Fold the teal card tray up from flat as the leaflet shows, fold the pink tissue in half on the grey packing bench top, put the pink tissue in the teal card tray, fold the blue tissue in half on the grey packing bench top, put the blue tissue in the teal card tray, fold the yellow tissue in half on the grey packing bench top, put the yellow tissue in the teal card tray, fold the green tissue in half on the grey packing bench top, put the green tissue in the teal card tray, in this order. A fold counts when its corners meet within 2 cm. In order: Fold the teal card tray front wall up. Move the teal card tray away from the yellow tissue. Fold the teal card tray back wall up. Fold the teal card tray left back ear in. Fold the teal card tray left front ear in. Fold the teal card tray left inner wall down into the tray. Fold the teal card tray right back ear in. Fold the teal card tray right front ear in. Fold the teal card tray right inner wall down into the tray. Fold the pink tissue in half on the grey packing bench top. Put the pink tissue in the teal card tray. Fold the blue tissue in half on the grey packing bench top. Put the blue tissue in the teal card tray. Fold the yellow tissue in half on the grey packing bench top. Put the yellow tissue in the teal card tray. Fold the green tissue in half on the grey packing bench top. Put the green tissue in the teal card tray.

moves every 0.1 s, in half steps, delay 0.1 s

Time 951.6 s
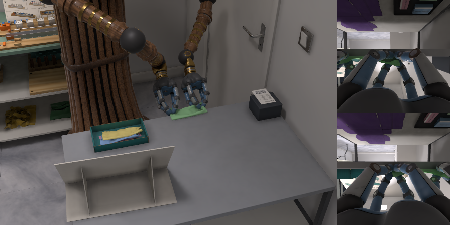C540 R498832648524550417578439486005t500488678i512499678m499513678r487501677e457726634 L534832657524550417559561553010t500516677i514501677m500487677r487500677e549750803

Rr505499498
Rr504499498
Lr502500499
hold
R497498502 L497498502
R498496504t500505497r505499497
Ri493501496m501493496
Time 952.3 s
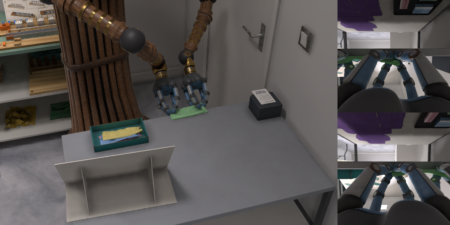C540 R498832648524550417578439486005t500488678i511499678m499513678r487501677e457726634 L534832657524550417559561553009t500515677i514501677m500487677r487500677e549750803

Ri492501496m501492496
Rt500506497i491501495m501491495r506499496 L498498501
Rr507499496
Ri490501495
hold
hold
Ri491501495r506499497
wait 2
Ri492501495
Rt500505497m502492496r505499497
Rr505499498
Ri492501496
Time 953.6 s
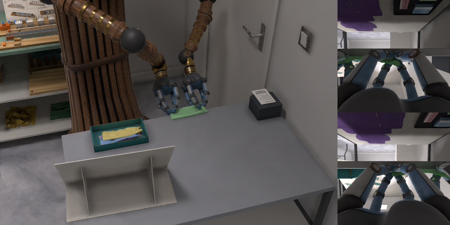C540 R498832648524550417578439486004t500488678i511499678m498512678r488501676e457726634 L534832657524550417559561553009t500515677i514501677m500487677r487500677e549750803

hold
hold
R499486496506500501500 L497484499506500501500
R500472490512500504500t500505498i493501496m502493496r504499498 L499470498512500504500
R501454487523500506500r503499498e480444443 L502454492522500507500t500499500i497499499m500503499
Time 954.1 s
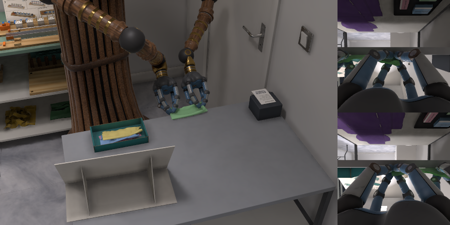C540 R498831648524551417578439485005t500488678i511499678m498512678r488501677e457725633 L534831658523551417558561554009t500515677i514501677m500487677r487500677e551748802

R498442487530500508500t500504498i494501497m502494497e470430428 L499444488530500508500
R493434483523500506500i494501497m501494497r502499498e470428436 L490434482523500506500t500498499i496499498m500504498r504500498
R482436481512502504500t500502499i496501498m501496498r501499500 L481434479514500503500t500497498i495499497m500506497r505500498
R470442477507502503500r501499500 L469440475508500502500t500496498i494499497m500507496r507500497
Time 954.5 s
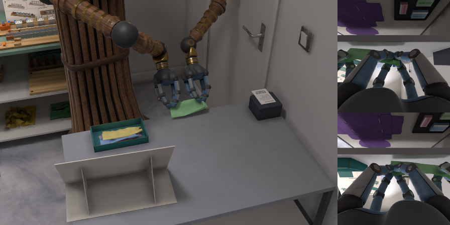C540 R498818644521567428581447474005t500489678i511499678m498513678r487501677e451711619 L533818655520566428555553564008t500515677i513501677m500487677r487500677e568728786

R460450469506500501500e463458453 L458450471506500501500i493499496m500508495r508500496
R451462464506500501500t500502499i497501499m502497499e460456452 L451460464504500499500t500495497i492499496m501509495r509500495
R446468460504502502500t500501499i498501499r500499500e454464451 L446468460506500501500t500497498i495499498m501506497r505500497
R443474459504502502500m502498499e450472452 L443474459506500501500t500498499i497499499m501504498r504500498
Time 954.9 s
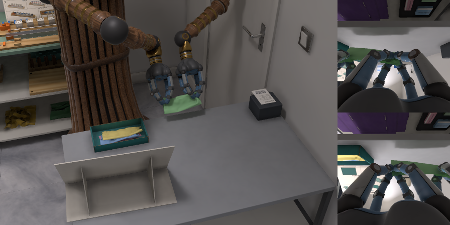C540 R490809639520570431581449472005t500488679i511499678m498513678r487501677e443701608 L526809649519569431555551566007t500514677i512501676m499487677r488500677e574723772

R442478462506502501500i499501499m501498499r499499500 L443478459506500501500t500499500i499499500m501503499r502500500
R441484463506500501500t500501500e449470457 L441482460506500501500r502500499e504522410
R441484460504500502500t500503499i497501498m501496498r501500499e448464460 L440482461506500501500i498499499e500522408
R441486460505502504500t500504498i494501497m501495497r504500498e441470460 L440486461506500501500t500498499r503500499e494524410
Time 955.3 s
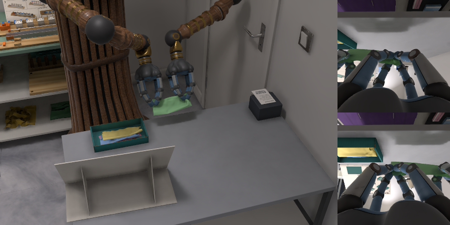C540 R476805629519573434582451470006t500487679i512499679m499513679r486500678e431694598 L512804639518573434554548569008t500515678i512501677m499487678r487500677e575727754

R441488460507502503500i495501498r503500499e437472461 L441490460506500501500e488524411
R438492460506502501500t500502499m501496498e436472464 L438492460506500501500
R438494460504500502500i496501498e435472465 L437494461506500501500
R440494461505500504500r501499499e431472467 L438494460506500501500
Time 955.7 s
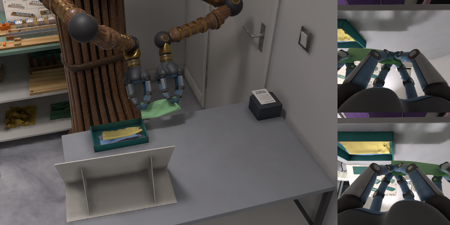C540 R465803621518576437582453467006t500488678i512499679m499513679r486501678e418688590 L501803631517576437554546571008t500515678i512501677m499487678r488500678e572733734

R440496461507502503500i497500499m501497499r500499500e429472471 L440496459506500501500
R438500460506502501500t500501499i498500499e417484467 L438498460506500501500
R438500460506500501500m501498499r500499500e399502465 L440498461
R438502460506500501500t500501500e396500469 L438500460504502502500
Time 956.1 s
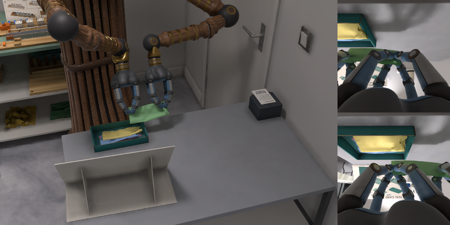C540 R450802611516579441583457465007t500488679i512499679m499514679r486500678e402683583 L486802622516579441553543573008t500515678i512501677m499487678r488500678e566738715

R440502461506500501500e393500474 L438502460506502501500t500498499i497499499m501504498r503500498
R440502461506500501500m501497499r501500500e387506480 L441504460506500501500
R441506460506500501500t500502499e392502487 L440506461504500502500
R441508460506500501500m501498499e386508493 L440506461504500502500
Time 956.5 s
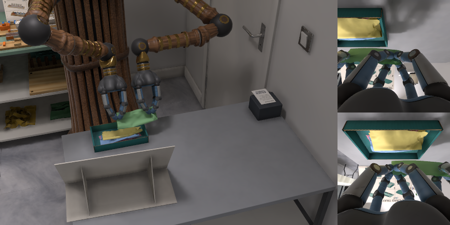C540 R437803603515582444583459463007t500488679i512499679m499514679r486500678e378683577 L473803613515582445553541574008t500514678i512501677m499487678r488499677e557742699

R442508462506500501500e382510498 L442508462506500501500
R441510463506500501500i498501499r500499500e377516504 L442510462506500501500
R446512464506500501500t500501499e393512510 L446510464504502502500
R468508478e442502508 L466506479
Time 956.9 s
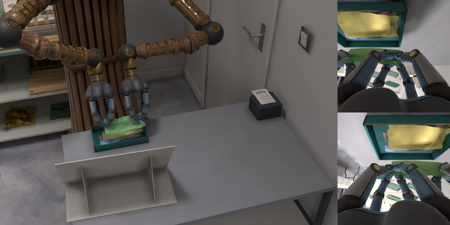C540 R426805595514584448584462461006t500488679i512500679m499514679r486500678e353685577 L462805605515584448553538576008t500514678i512501677m499487678r488499677e545745686

R489502495 Lt500497499i496499498m501506497r504501498
Lt500498499i497499499m501505498r503501499
Rt500501500 Li498499499m501504498
L499500503500500500500
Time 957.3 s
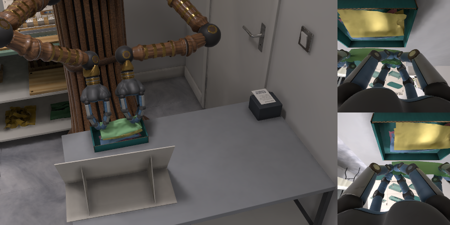C540 R422807592514585449584462461007t500488679i512500679m499514679r486500678e345686578 L458806602514585449553538576008t500514678i512502677m499487678r488499678e542746682

R498498501
hold
hold
hold
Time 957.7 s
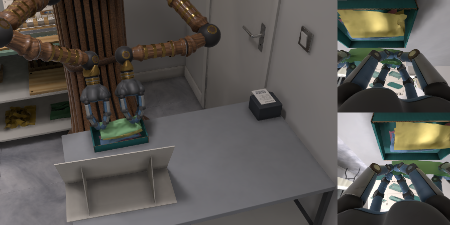C540 R421807592514585449584462460007t500488679i512500679m499514679r486500678e345685578 L457807602514585449553537576008t500514678i512502677m499487678r488500678e542746682

hold
hold
hold
hold
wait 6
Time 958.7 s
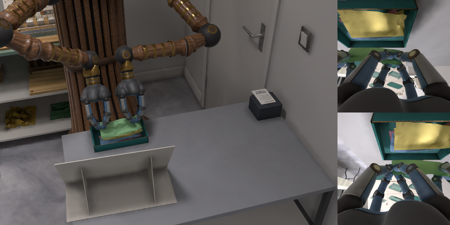C540 R421807592514585449584462460007t500488679i512500679m499514679r486500678e345685578 L458807602514585449553537576008t500514678i512502677m499487678r488500678e542746682

hold
hold
hold
hold
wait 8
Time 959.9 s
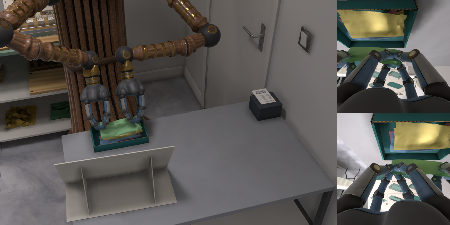C540 R421807592514585449584462460007t500488679i512500679m499514679r486500678e345685578 L458807602514585449553537576008t500514678i512502677m499487678r488500678e542746682

hold
hold
hold
hold
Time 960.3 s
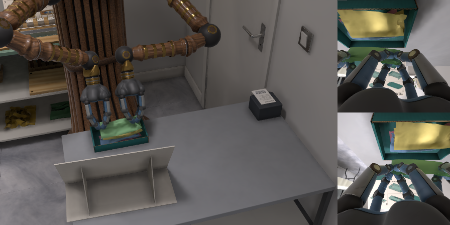C540 R421807592514585449584462460007t500488679i512500679m499514679r486500678e345685578 L458807602514585449553537576008t500514678i512502677m499487678r488500678e542746682

hold
hold
hold
hold
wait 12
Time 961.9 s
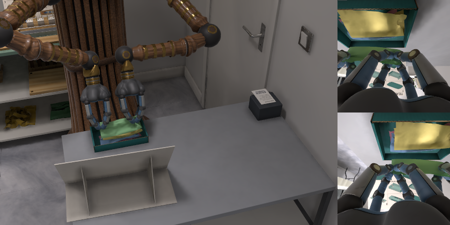C540 R421807592514585449584462460007t500488679i512500679m499514679r486500678e345685578 L458807602514585449553537576008t500514678i512502677m499487678r488500678e542746682

hold
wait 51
R501514504 L501514504
R501530504e487546499 L501530504500498500500
R501538504e475568503 L501538504e495514503
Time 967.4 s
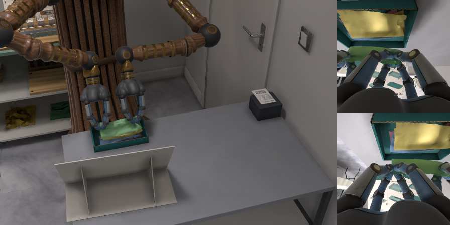C540 R421808592514585449584462460007t500488679i512500679m499514679r486500678e345687578 L458808602514585449553537576008t500514678i512502677m499487678r488499678e542747683

R499540506e482562502 L499538506e495514511
R496536512 L497534514e496516515
R495530521 L496530522i497498499m501505498e497516514
R497520524 L495522525m501504498e500514510
